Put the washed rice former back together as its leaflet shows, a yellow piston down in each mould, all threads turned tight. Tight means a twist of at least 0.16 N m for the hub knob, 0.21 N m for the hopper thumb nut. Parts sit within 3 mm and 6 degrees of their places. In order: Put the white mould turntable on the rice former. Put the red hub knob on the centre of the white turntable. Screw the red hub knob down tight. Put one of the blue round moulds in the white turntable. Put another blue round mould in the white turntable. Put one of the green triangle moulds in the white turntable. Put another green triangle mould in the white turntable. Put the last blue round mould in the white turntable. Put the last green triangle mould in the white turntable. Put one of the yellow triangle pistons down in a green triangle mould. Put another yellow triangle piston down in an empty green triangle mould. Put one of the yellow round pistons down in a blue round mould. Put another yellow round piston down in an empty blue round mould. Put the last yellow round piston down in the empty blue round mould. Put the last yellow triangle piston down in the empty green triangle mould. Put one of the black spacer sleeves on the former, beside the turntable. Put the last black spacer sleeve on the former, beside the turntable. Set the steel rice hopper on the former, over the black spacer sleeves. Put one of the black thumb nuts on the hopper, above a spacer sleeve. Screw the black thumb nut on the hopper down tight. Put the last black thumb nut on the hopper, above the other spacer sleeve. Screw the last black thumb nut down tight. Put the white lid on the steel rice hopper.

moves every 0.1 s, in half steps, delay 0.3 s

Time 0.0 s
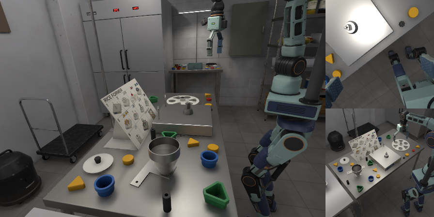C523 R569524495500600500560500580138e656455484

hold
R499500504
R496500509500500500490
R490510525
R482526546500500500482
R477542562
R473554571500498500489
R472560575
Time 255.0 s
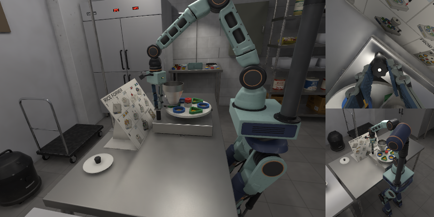C523 R487583474500600500452500588028e559464460

R498500503498606499500
R498500503500606500500
R498500503500602500500
R498500503500604500500
R498500503500606500500
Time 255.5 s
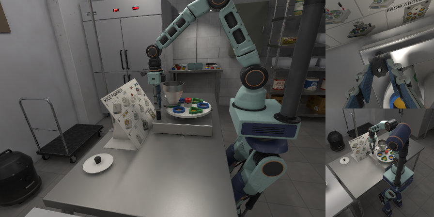C523 R487583474500600500545500589028e557464455

R499500504500606500500
R499500504500604500500e497500491
R499500504500604500500
R499498504500604500500
R499498504500604500500
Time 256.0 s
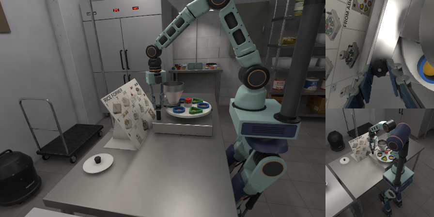C523 R487583474500600500599500512028e556464450

R499498504500604500500
R501498506500604500500
R501498506500604500500
R502498504501604498500
R502498504501598498500
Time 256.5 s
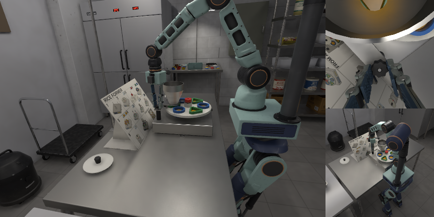C523 R486583474500600500565500424028e554465445

R502498504500560500500
hold
hold
hold
R502498504498500499515
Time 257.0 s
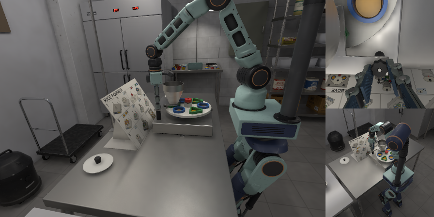C523 R486583474499600500504500400028e553465441

hold
R501498503500498500500
hold
hold
hold
R500502500500492500500
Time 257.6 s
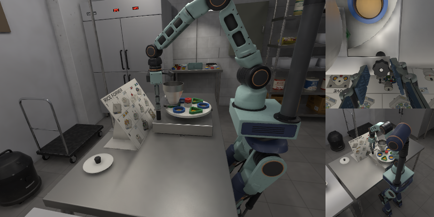C523 R486583475499600500504500400044e553465442

R500504500500476500500
R502504501500448500500
R502500501500416500500
R500498500500398500500
R498500499500394500500
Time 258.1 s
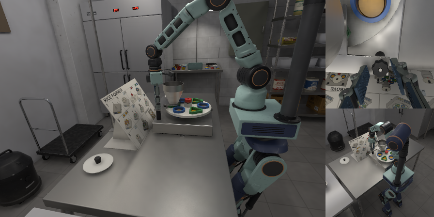C523 R486584474500600500518500402044e553465443

R498500499500390500500
R500500500500392500500
R500500500500392500500
R500500500500388500500
R500498500500390500500
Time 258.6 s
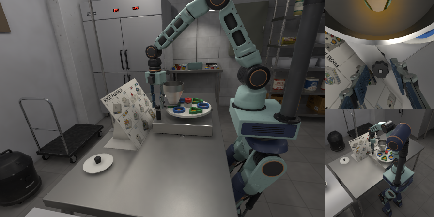C523 R486584474500600500591500459044e555465448

R502500501500392500500
R502500501500390500500
R500500500500390500500
R500500500500390500500
R500500500500390500500
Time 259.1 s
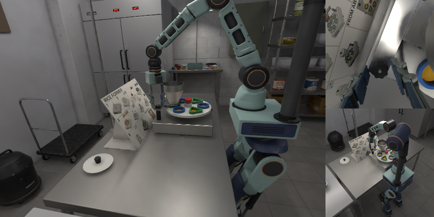C523 R487584475500600500582500558044e556464453

R500500500500392500500
R500500500500392500500
R500500500500390500500
R500500500500390500500
R500500500500388500500
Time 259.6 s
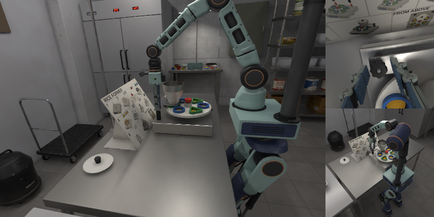C523 R487583475500600500492500600044e558464458

R500500500500390500500
R500500500500390500500e507506529
R500500500500390500500
R500500500500416500500
R498500499500458500500
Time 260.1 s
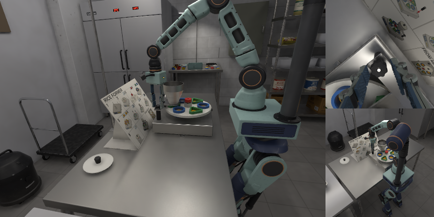C523 R487583475500600500410500543044e560465465

hold
hold
R502500501500502500460
R500500500500500500460
R500500500500500500460
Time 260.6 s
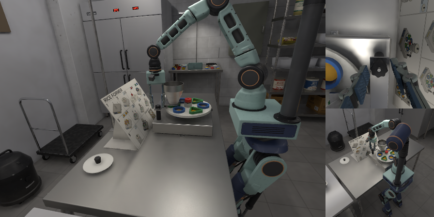C523 R486584474500600500400500496044e560466468

R500500500500500500464
hold
hold
hold
hold
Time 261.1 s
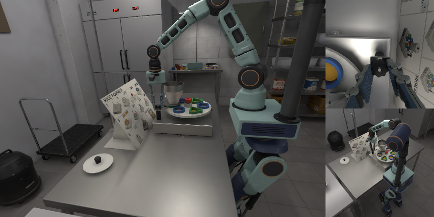C523 R487584474500600500400500496028e560466468

R500500500500544500500
R500500500500588500500
R500500500500604500500
R498500499500606500500
R497500501500606500500
R497500501500606500500
R497500501500606500500
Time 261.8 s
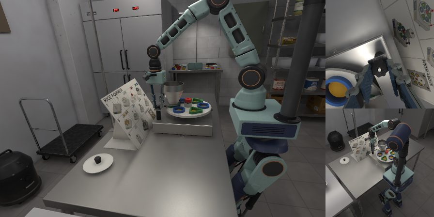C523 R487584474500600500416500555028e559465463

R497500501500604500500
R496500502500604500500
R496500502500606500500
R496500502500608500500
R498500503500604500500
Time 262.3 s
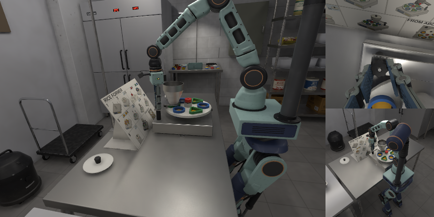C523 R487584474500600500500500600028e558464457

R497500505500606500500
R497500505500606500500
R497500505500604500500
R498500506500606500500
R498500506500608500500
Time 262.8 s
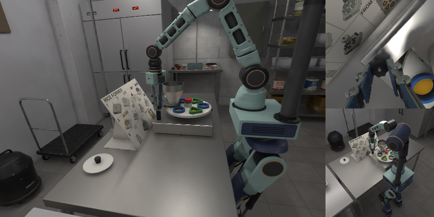C523 R487584474500600500584500554028e556464452

R499500504500606500500
R501500506500606500500
R501500506500608500500
R501500506501608498500
R501500506501600498500
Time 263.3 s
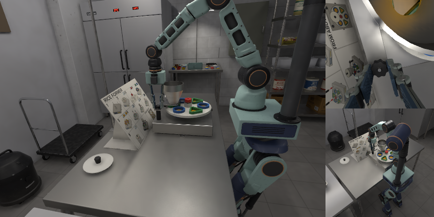C523 R486584474500600500591500459028e555465447

R499500502500566500500
R496500502500526500500
hold
hold
R499500502502500501510
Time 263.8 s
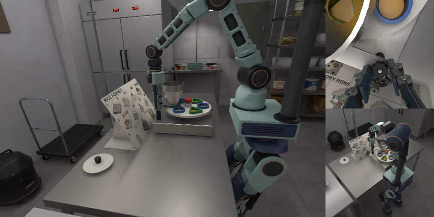C523 R487584474500600499537499407031e553465443

hold
hold
hold
hold
hold
